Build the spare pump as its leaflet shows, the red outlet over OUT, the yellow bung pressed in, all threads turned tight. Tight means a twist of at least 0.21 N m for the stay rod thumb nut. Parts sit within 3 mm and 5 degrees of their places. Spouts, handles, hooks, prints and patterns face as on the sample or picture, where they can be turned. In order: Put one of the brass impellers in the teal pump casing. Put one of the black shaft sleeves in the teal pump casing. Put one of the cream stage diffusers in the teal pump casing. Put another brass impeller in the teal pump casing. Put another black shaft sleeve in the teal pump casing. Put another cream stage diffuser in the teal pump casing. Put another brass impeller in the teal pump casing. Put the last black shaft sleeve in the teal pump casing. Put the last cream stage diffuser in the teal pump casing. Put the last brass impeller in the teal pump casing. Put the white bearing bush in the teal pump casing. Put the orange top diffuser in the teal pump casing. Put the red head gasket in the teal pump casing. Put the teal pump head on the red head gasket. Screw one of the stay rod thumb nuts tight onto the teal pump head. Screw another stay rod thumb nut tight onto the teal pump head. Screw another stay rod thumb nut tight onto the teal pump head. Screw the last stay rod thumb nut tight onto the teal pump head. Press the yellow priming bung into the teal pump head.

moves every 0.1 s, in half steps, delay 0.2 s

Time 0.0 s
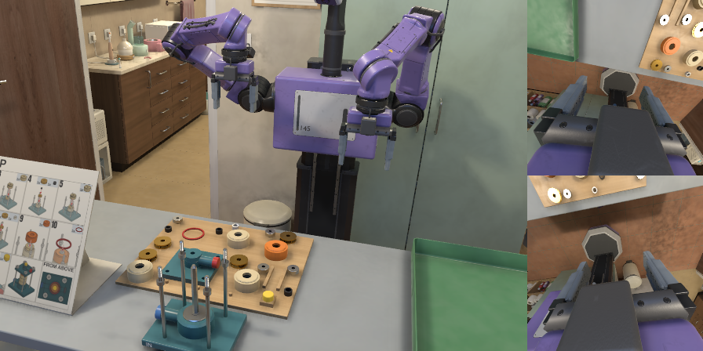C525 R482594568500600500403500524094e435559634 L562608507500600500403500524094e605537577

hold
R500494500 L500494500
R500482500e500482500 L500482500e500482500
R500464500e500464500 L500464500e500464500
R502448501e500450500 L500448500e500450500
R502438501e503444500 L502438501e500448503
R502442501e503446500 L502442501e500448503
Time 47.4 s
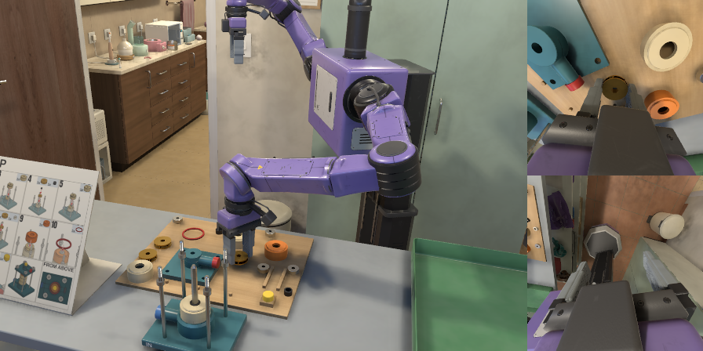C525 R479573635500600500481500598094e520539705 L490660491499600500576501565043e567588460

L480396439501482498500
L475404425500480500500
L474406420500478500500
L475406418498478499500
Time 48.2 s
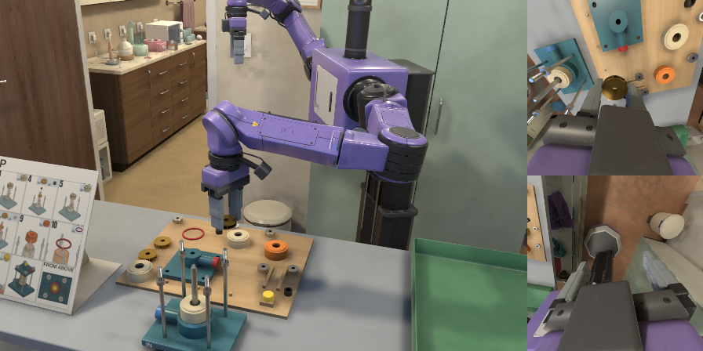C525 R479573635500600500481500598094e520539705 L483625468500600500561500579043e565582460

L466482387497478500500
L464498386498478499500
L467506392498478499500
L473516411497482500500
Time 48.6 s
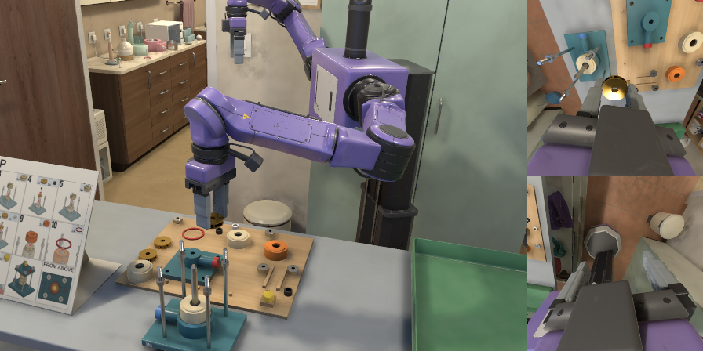C525 R479573635500600500481500598094e520539705 L477618449500600501550499587043e557582462

L480524436497484500500e461512514
L488522465
hold
L499504494
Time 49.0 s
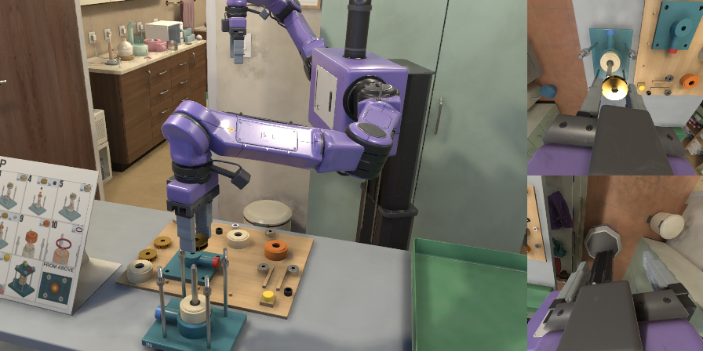C525 R479573635500600500481500598094e520539705 L472621435501600501540499592043e549583464

L500500500499500502500
hold
hold
L500514500
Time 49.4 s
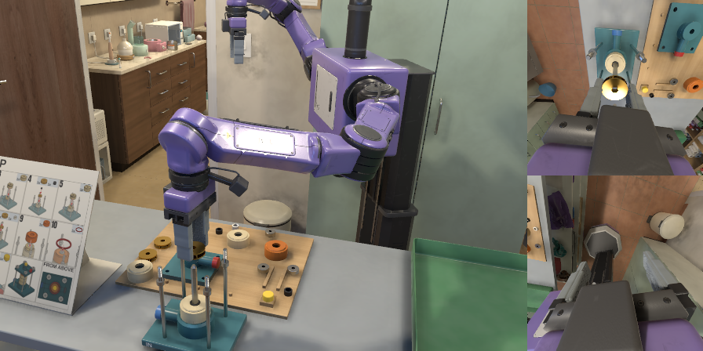C525 R479573635500600500481500598094e520539705 L472622433500600500539500592043e549583464

L500528500
L500534500
L501532498
L500524500
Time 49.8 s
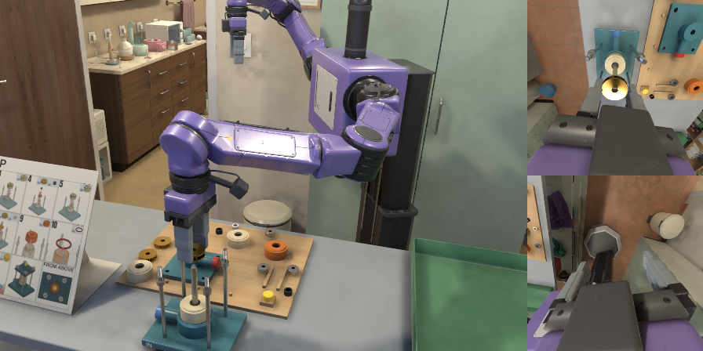C525 R479573635500600500481500598094e520539705 L472625434500600500539500592043e549584464

L500522500
L500520500
L500524500
L500530500
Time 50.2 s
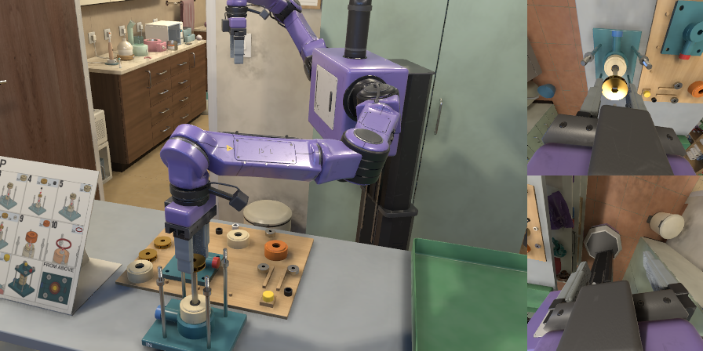C525 R479573635500600500481500598094e520539705 L472630433500600500539500592043e550585464

L500540500
L500552500
L500558500
L500556500
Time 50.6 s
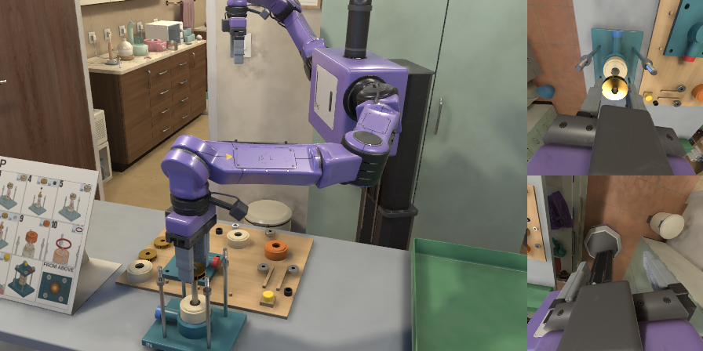C525 R479573635500600500481500598094e520539705 L472636433500600500539500592043e550587464

L500550500e500522503
L500538500
L500530500
L500520500
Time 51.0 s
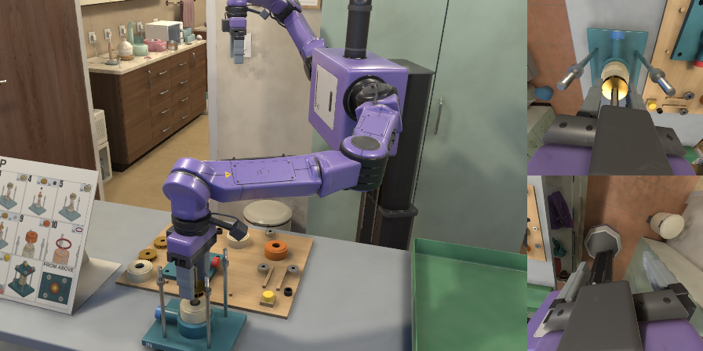C525 R479573635500600500481500598094e520539705 L472645433500600500539500592043e550590464

L500516500
L500510500500500500504
hold
hold
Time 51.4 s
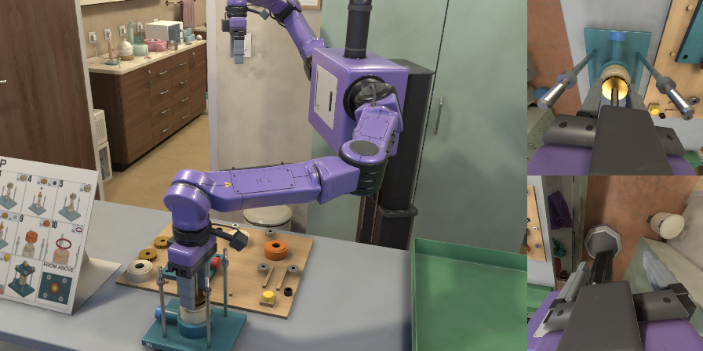C525 R479573635500600500481500598094e520539705 L472649433500600500539500592043e550591464

hold
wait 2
L500500500500500500510
hold
hold
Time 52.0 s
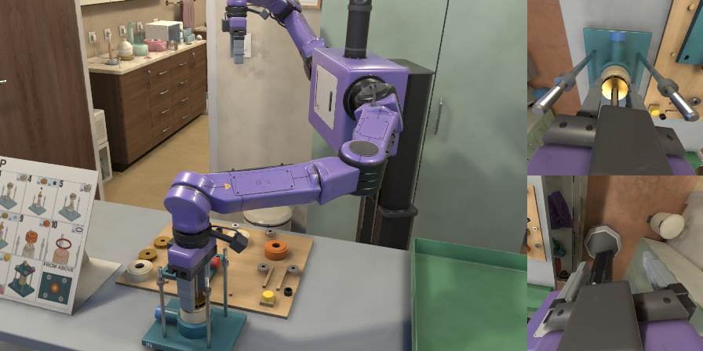C525 R479573635500600500481500598094e520539705 L472650433500600500539500592053e550591464

hold
L502482501
L502452501
L500418500
L500392500
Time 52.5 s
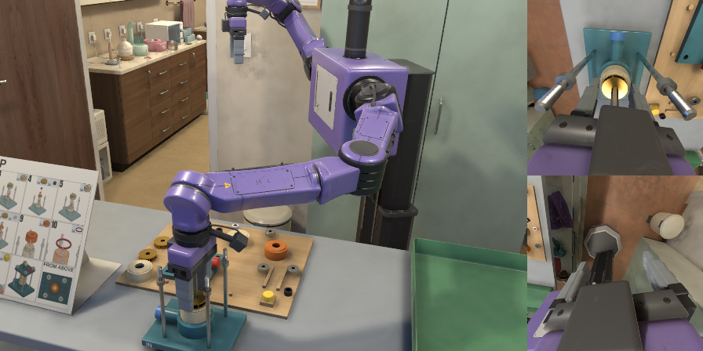C525 R479573635500600500481500598094e520539705 L472647433500600500539500592053e551590464

L505380504
L515378511e508468496
L537402524500498500500e538476488
L568440542500494500500e578482480
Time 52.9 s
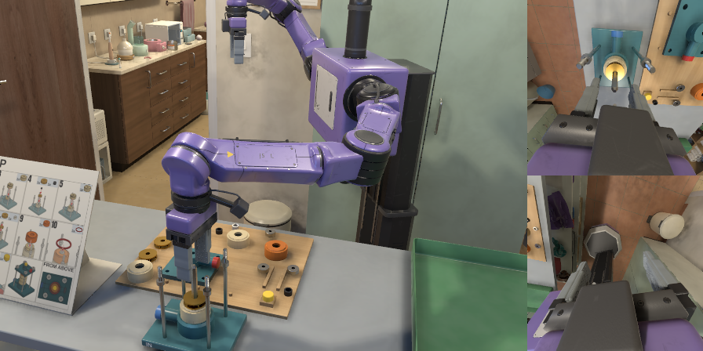C525 R479573635500600500481500598094e520539705 L473627434500600500539500592053e551584463

L594476558501492498500e611484479
L608500565501492498500
L609518568501492498500
L605536566501492498500
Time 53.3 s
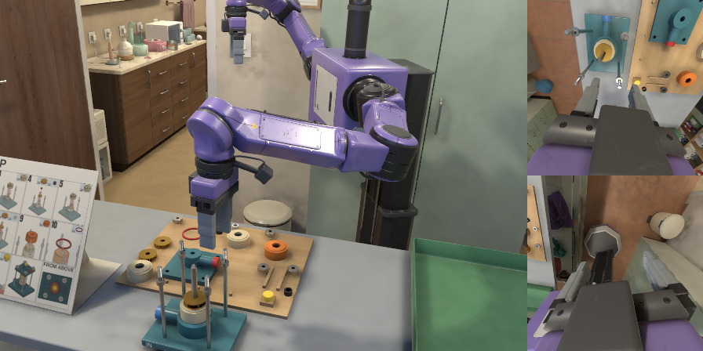C525 R479573635500600500481500598094e520539705 L487619443499600499535501594053e568581460

L594560561502490497500
L582580554504490498500
L574594548503492500500
L571602546503492500500
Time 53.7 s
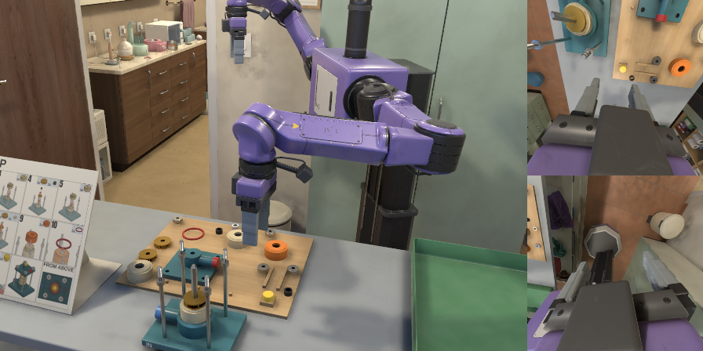C525 R479573635500600500481500598094e520539705 L503628454500600499530501595053e587577461

L566602542501492498500
L558602536501492498500
L543596526500494500500e519490508
L524588515502494501500
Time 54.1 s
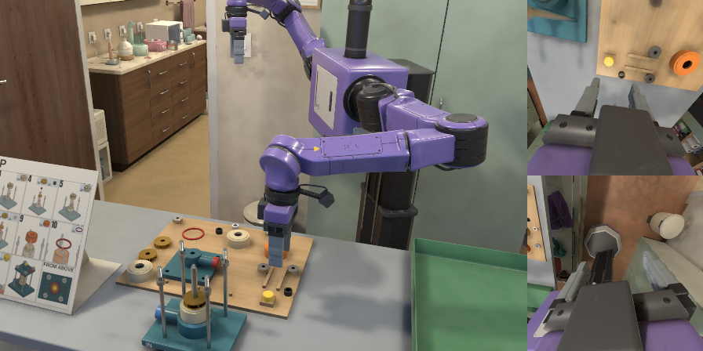C525 R479573635500600500481500598094e520539705 L515646461500600499525500597053e597575464

L510566507
L502538501
hold
hold
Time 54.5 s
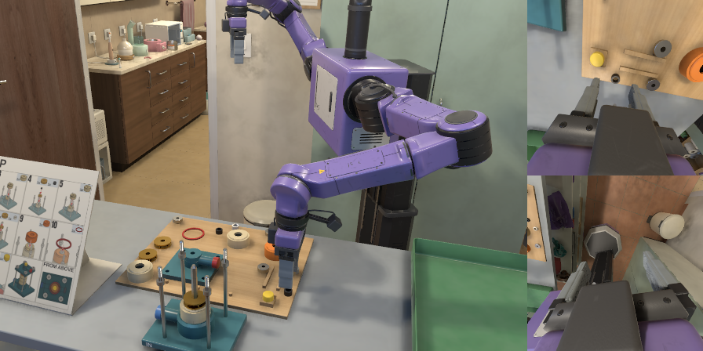C525 R479573635500600500481500598094e520539705 L518659463500600500522500597053e597575464

hold
L502516501500500500476
L502532501
L502544501
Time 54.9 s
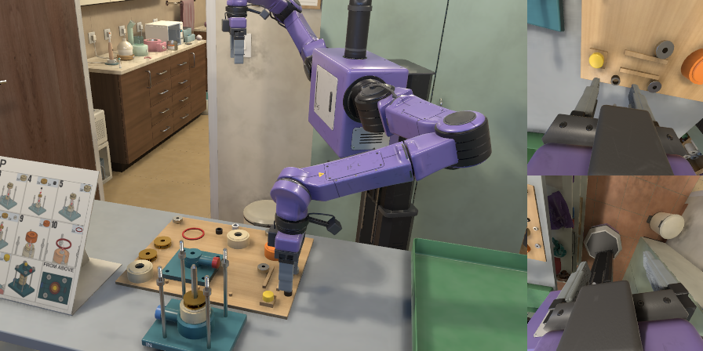C525 R479573635500600500481500598094e520539705 L518659463500600500522500597035e597575464

L502540501
L502526501
hold
hold
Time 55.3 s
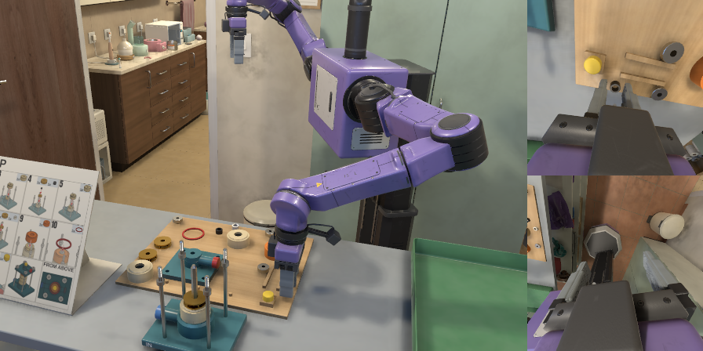C525 R479573635500600500481500598094e520539705 L519666463500600500523500597029e595576464

hold
hold
L500500500500500500483
hold
hold
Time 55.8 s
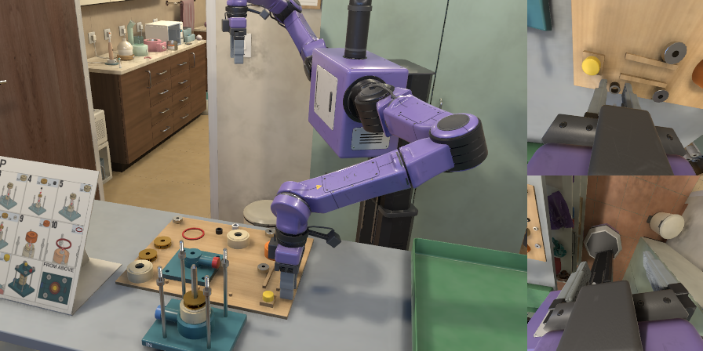C525 R479573635500600500481500598094e520539705 L519667463500600500523500597018e595576464

hold
L500494500500500500493
L500470500500500500504
L498440499
L492412497
L484396491
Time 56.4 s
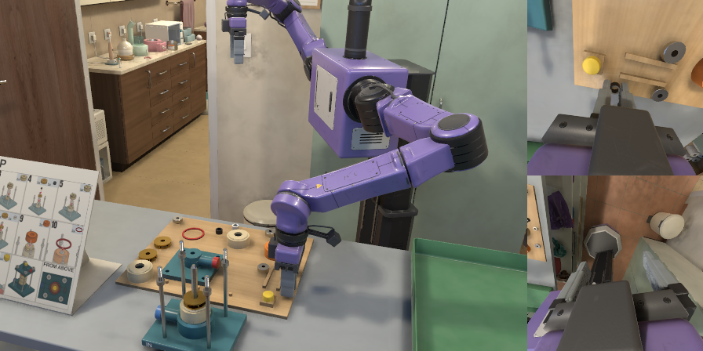C525 R479573635500600500481500598094e520539705 L519664463500600500522500597018e597576464

L470392481
L455396470
L444402465
L436404462
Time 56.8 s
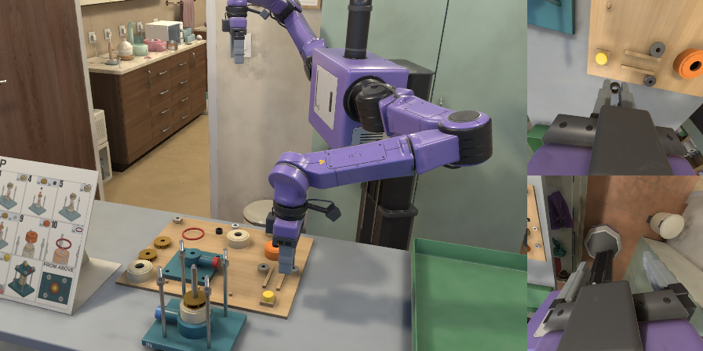C525 R479573635500600500481500598094e520539705 L515646461500600500523500597018e597575464

L436404462
L435406461
L428418456
L419436449
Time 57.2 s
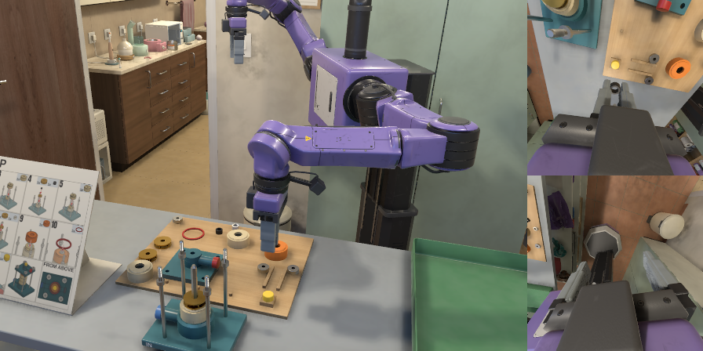C525 R479573635500600500481500598094e520539705 L504629454500600501523499597018e586578461

L408462443
L403484440
L401498439
L409506442e389516521
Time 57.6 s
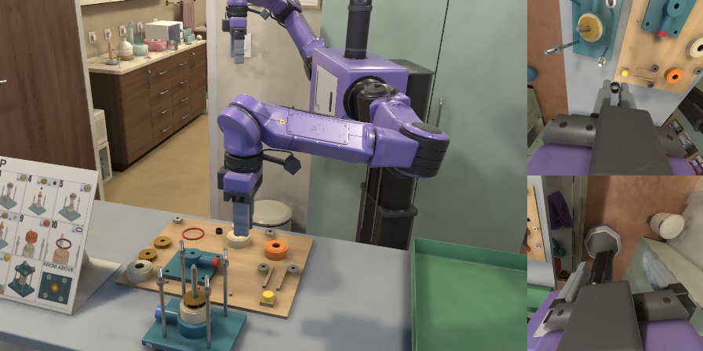C525 R479573635500600500481500598094e520539705 L490618445500600501523499597018e568581460

L425518454
L447528467
L470524481
hold
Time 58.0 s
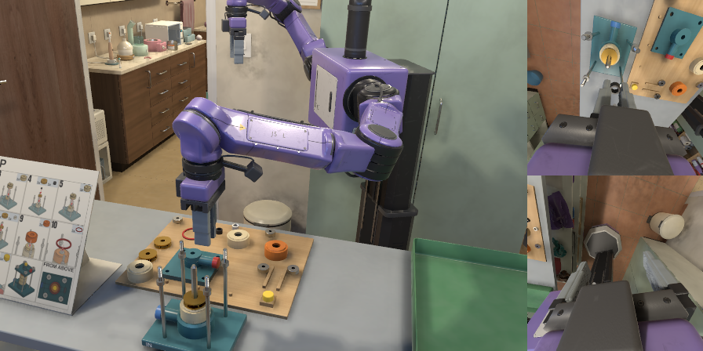C525 R479573635500600500481500598094e520539705 L475619435501600501523499597018e550583463

hold
hold
hold
L500514500
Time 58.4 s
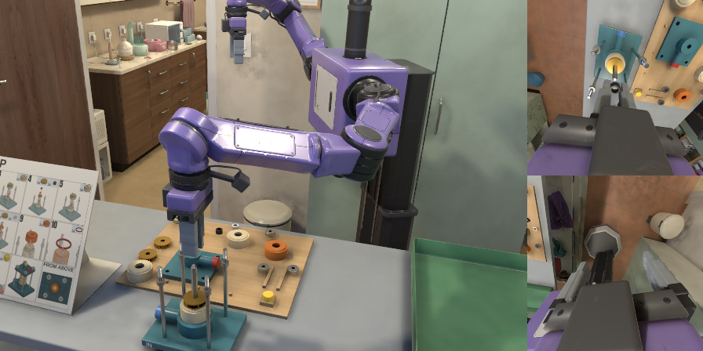C525 R479573635500600500481500598094e520539705 L472622434500600500523500597018e549583464

L501528498
L501534498
L501530498
L500524500
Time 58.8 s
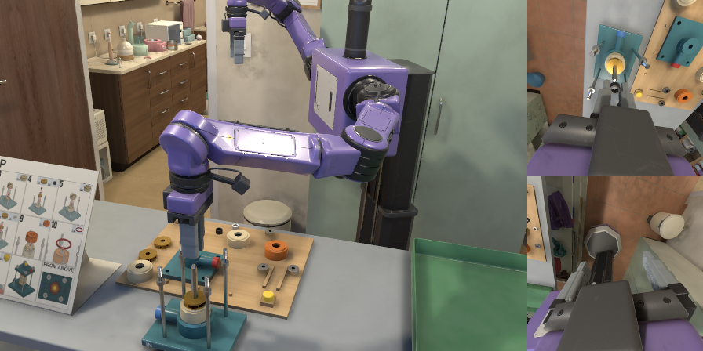C525 R479573635500600500481500598094e520539705 L472625434500600500523500597018e549584464

L500522500
L500520500
L500522500
L500526500
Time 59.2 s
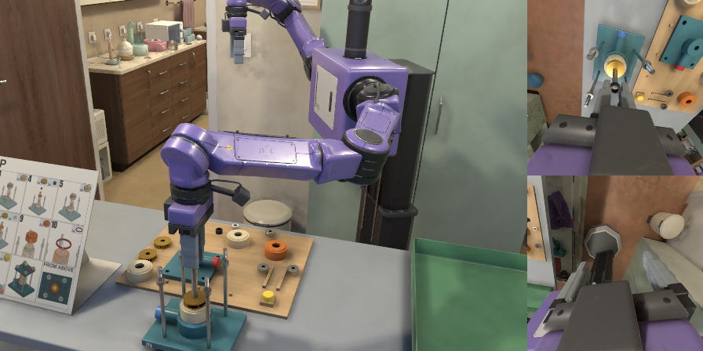C525 R479573635500600500481500598094e520539705 L472629433500600500523500597018e550585464

L500534500
L500542500
L500550500e502520501
L500548500
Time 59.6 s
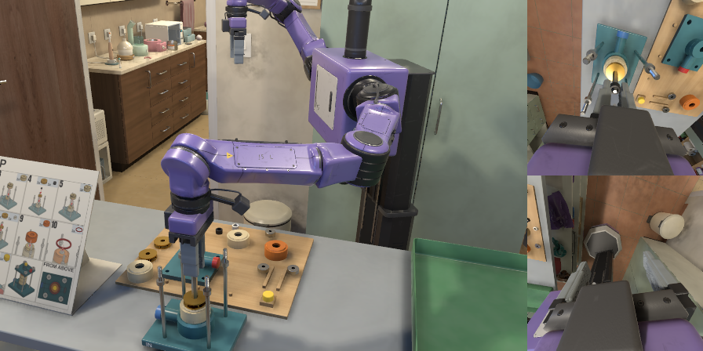C525 R479573635500600500481500598094e520539705 L472634433500600500523500597018e550587464

L500544500
L500534500
L502526501
L502518501
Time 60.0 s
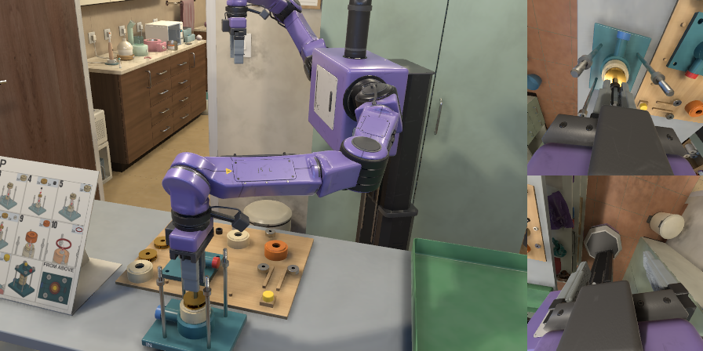C525 R479573635500600500481500598094e520539705 L472643433500600500523500597018e550590464

L500514500
L500510500
hold
hold
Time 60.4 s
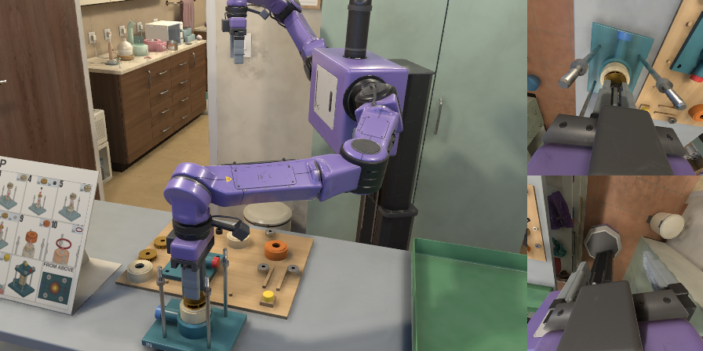C525 R479573635500600500481500598094e520539705 L472646433500600500523500597018e550590464

hold
L500498500500500500540
L500498500500500500540
L500500500500500500536
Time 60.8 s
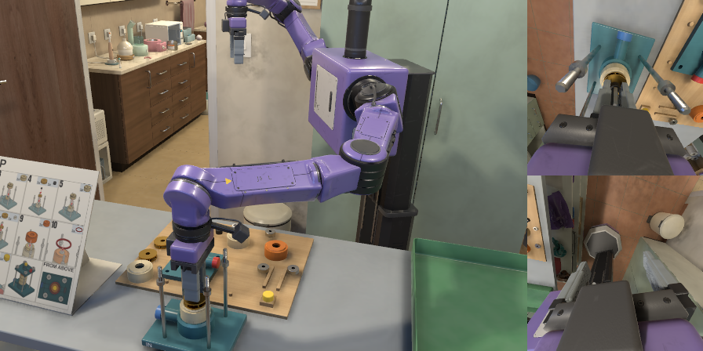C525 R479573635500600500481500598094e520539705 L472647433500600500523500597018e551590464

hold
hold
hold
L500494500
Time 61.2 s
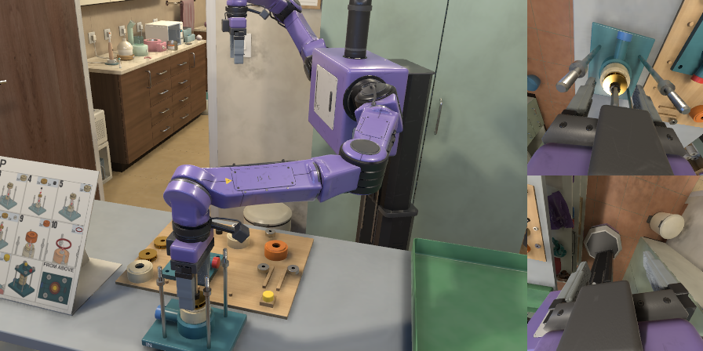C525 R479573635500600500481500598094e520539705 L472647433500600500523500597068e550590464

L500466500
L500432500
L502398501e497474498
L503380507e491472499
L506386529
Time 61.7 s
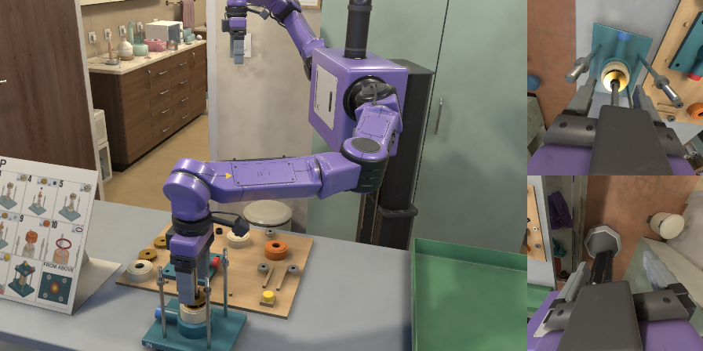C525 R479573635500600500481500598094e520539705 L472639433500600500523500597068e551587464

L510406559
L518444592
L524480614
L527506627
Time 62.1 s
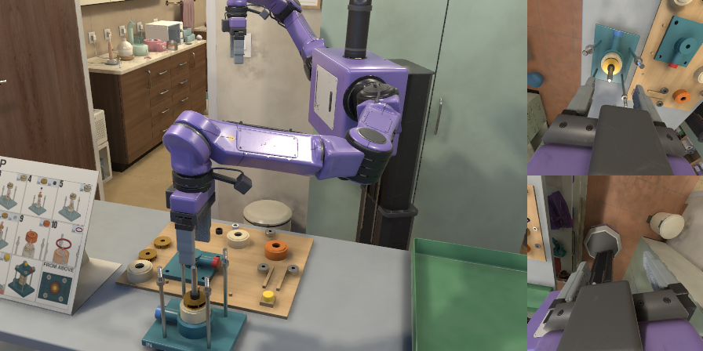C525 R479573635500600500481500598094e520539705 L473620440499600500523500597068e553583462

L527520630
L525534629e530508497
L525548626
L526560622
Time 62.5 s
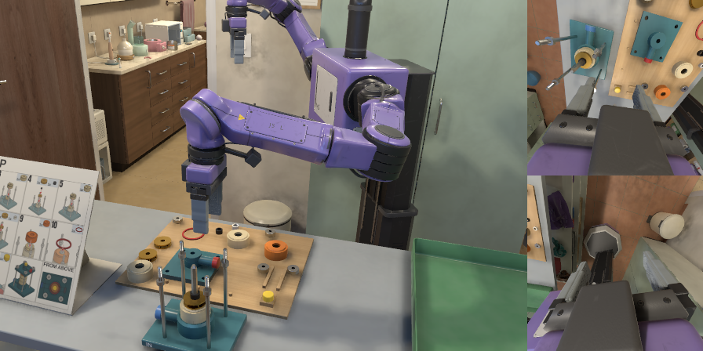C525 R479573635500600500481500598094e520539705 L477621461499600499523501597068e561582461

L525566619
L525568616
L523570615
L523570615e478524506
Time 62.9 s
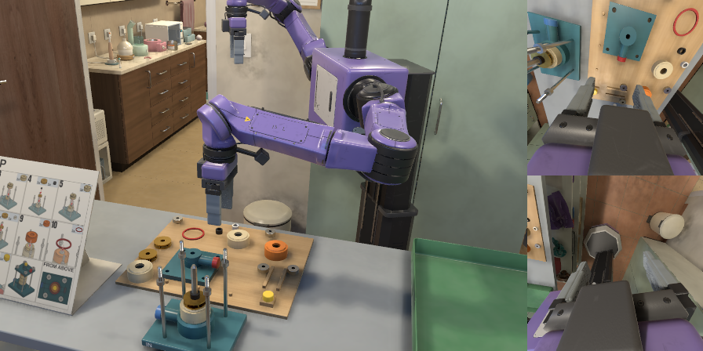C525 R479573635500600500481500598094e520539705 L482631482500600499523501597068e562584461

L523568615e471532509
L522570610
L520574596
L514576567
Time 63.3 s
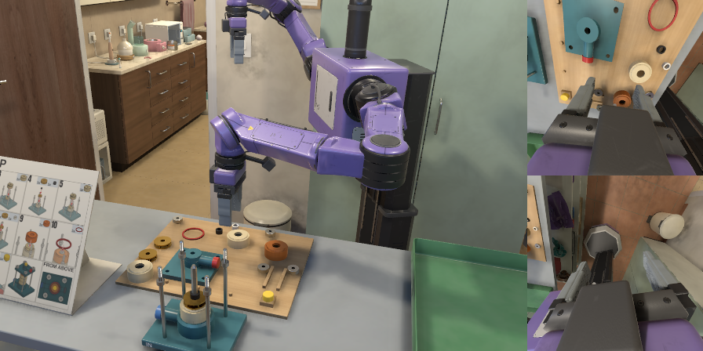C525 R479573635500600500481500598094e520539705 L485643503500600500523500597068e558589462

L509572536
L503550512
hold
L500506500
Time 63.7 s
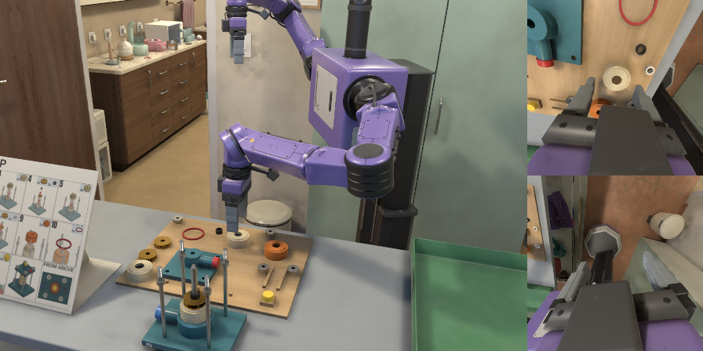C525 R479573635500600500481500598094e520539705 L488656514500600500523500597068e554593463

hold
L500500500
L500502500
L501516498
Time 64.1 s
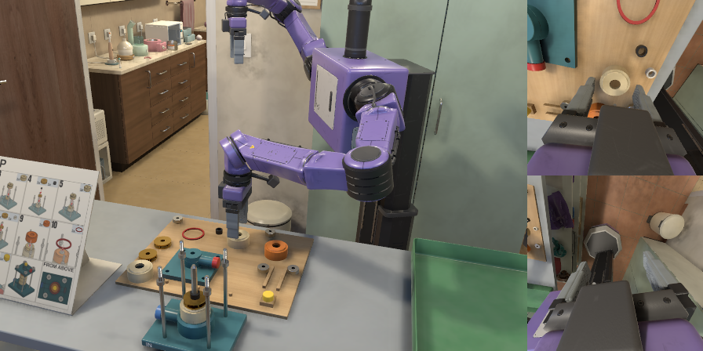C525 R479573635500600500481500598094e520539705 L488658514500600500523500597068e554594463

L503530500
L503538500
L502536501
L502524501
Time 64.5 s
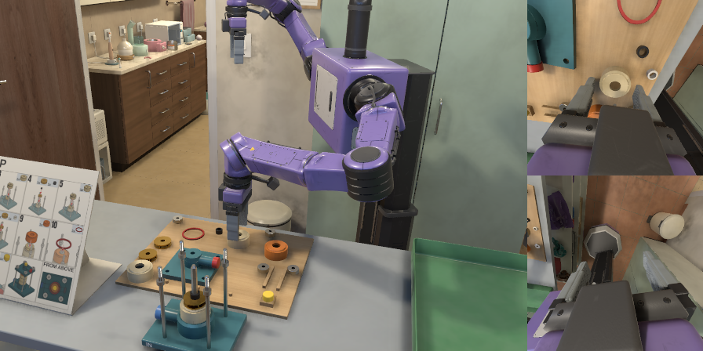C525 R479573635500600500481500598094e520539705 L488661514500600500523500597068e554595464

hold
hold
hold
hold
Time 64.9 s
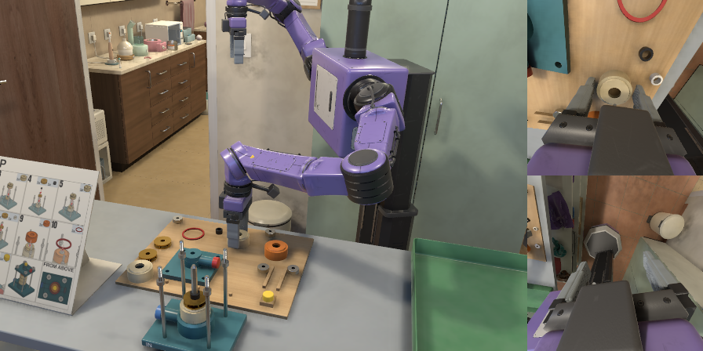C525 R479573635500600500481500598094e520539705 L488665514500600500523500597068e554596464

hold
L500500500500500500483
hold
hold
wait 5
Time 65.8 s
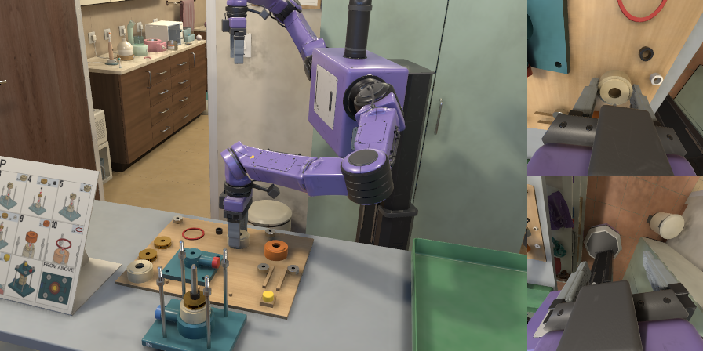C525 R479573635500600500481500598094e520539705 L488665514500600500523500597057e554596464

L500482500500500500493
L500452500500500500504e505490496
L498418489e510478493
L494398474
L490394449
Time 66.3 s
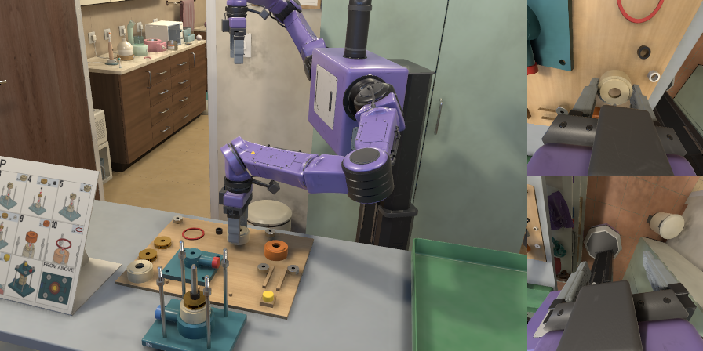C525 R479573635500600500481500598094e520539705 L488658514500600500523500597057e555594463

L484406422
L481420403
L478428393
L478430390
